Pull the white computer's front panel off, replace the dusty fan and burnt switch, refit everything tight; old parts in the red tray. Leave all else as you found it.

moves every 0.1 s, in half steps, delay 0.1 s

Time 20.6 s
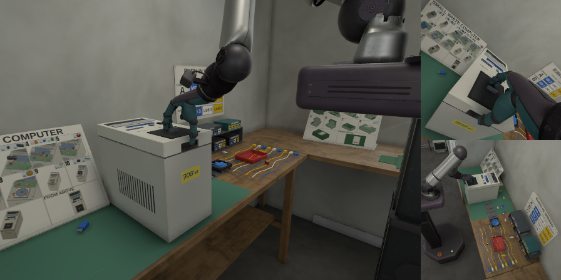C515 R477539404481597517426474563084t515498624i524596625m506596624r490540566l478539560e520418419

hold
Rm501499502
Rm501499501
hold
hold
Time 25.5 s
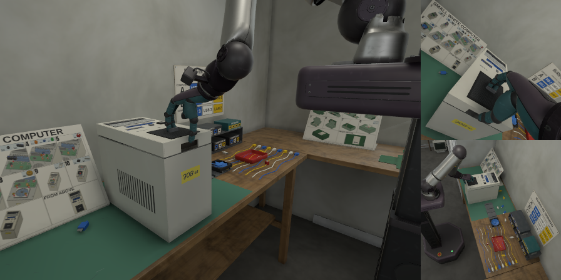C515 R477538404481597516426475563063t515503625i524581625m506581625r490543556l478541551e521416419

R502486500
R502486500t502547491m500481495
R504486501
hold
hold
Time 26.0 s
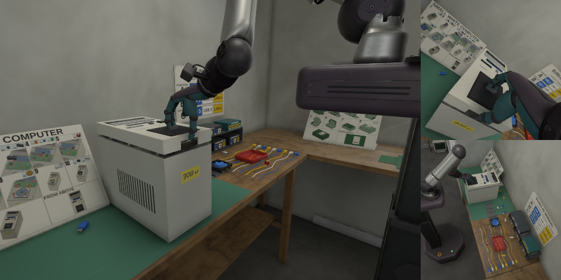C515 R477536404481597516426475563063t515503625i524580625m506581625r490543556l478541551e523414419

R502494500
R502492500
hold
R502490500
R502488500t503547491
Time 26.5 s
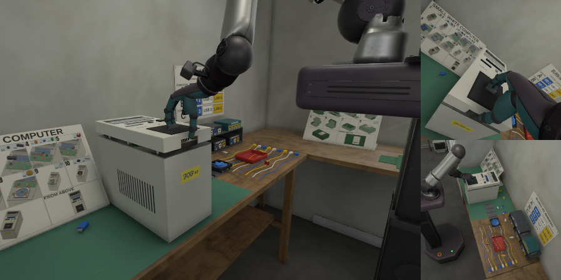C515 R477535404481597516426475563063t514503625i524580625m507581625r490543556l478541551e524414418

hold
hold
R504494501
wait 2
Rt505547491
hold
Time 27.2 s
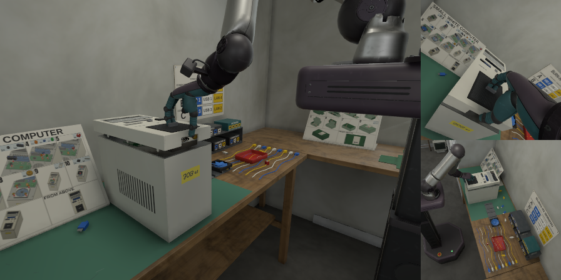C515 R477534404481597516426475562063t514503625i524580625m507581625r490543556l478541551e525413418

hold
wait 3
Ri497474494
Rt505547491
hold
hold
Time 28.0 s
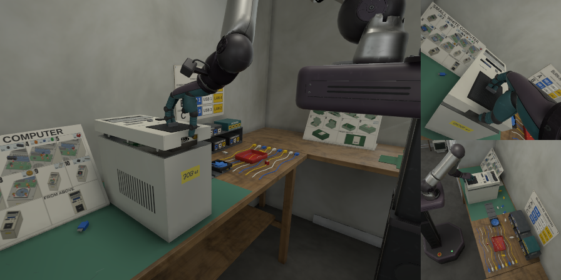C515 R477534404481597516426475562063t515503625i524580625m507581625r490543556l478541551e525413418

hold
hold
hold
hold
hold
hold
hold
hold
hold
Rt503547491
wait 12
R502486498504502501500
R502474498506502499500
R502454498507502497500m499482496
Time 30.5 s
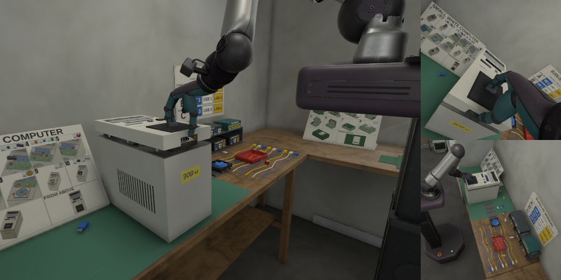C515 R477533404481597517426475563062t515503625i524580625m507580625r490543556l478541551e525412417

R501440494
R484436475
R464440449e518472467
R439458420e482498462
R424476399e454522460
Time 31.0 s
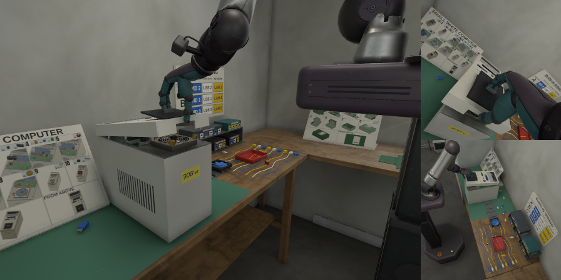C515 R472522398482597519426474563030t516525624i522567623m506571624r490543556l478541551e530404411

R416490388t503537484i498475493m499475492e437538455
R415498384t502517491i499483496m499480494
R415506384t497485507i502508505m501505505r500498509l501498507
R419516384i501505504m502507508r500498510l501498509
R424536387t498487506i500502503m502506506
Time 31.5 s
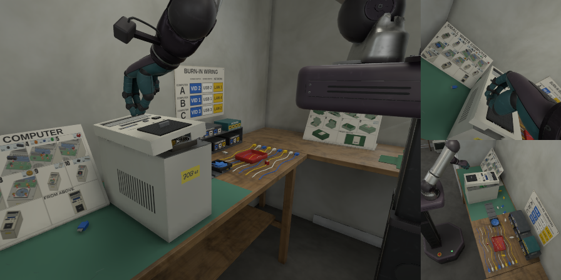C515 R455522376483597519426474562006t515538622i524559625m506558624r490541563l479539557e517413401

R431556393t499498502
R442580401t500504501i500494500m500494500
R453598411i500493500m500495500
R463612419500500502500t500505500m500495500
R470620426t500505500m500497500
